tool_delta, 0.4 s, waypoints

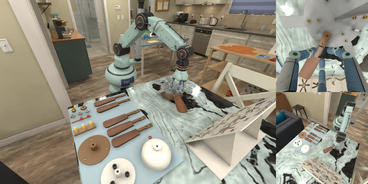R 266 466 697, 0 100 -1, 100 0 -4, 33, tips 0 -25 147, 21 12 146, -21 13 146. Base. Camera 574, 0 57 82, 100 0 0

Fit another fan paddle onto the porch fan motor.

R499494422499500502500i499500500m500500500 B500500500
